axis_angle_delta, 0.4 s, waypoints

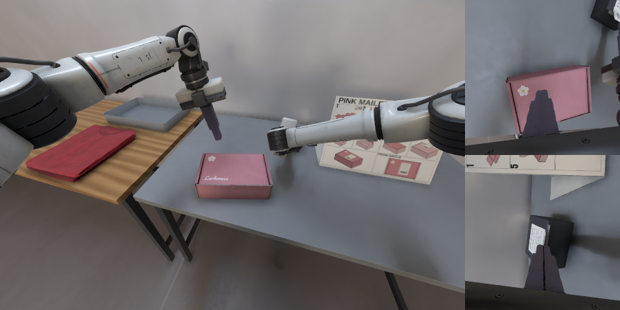R 714 -242 875, 78 -43 -45, -40 21 -89, 0. L 595 49 953, 0 -26 -97, -1 -97 26, 0. Base. Head 0 40. Camera 154 0 1238, 77 0 -64, 0 -100 0

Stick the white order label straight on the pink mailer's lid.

right position: 0.4 -0.2 0.4; rotation: 0.72 0.47 0.51 0.1; gripper: 0.0
left position: 0.1 0.0 -0.1; rotation: 0.24 0.96 0.11 0.1
head: -0.1 0.0
